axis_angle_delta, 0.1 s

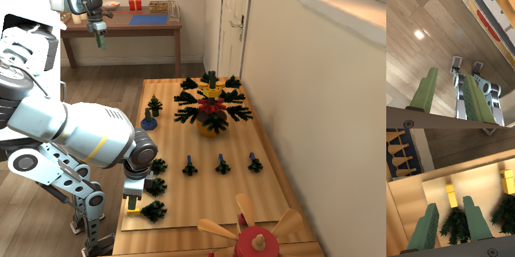R 108 -558 86, -17 12 -98, 58 82 1, 34. L 377 266 244, -1 0 -100, 3 -100 0, 34. Base. Camera -39 -1031 700, 49 63 -61, 79 -61 0

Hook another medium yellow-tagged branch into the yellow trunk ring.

right position: 0.0 0.0 -0.5; rotation: -0.24 0.18 0.95 0.9
left position: 0.0 0.0 0.0
base: 0.0 0.0 0.0
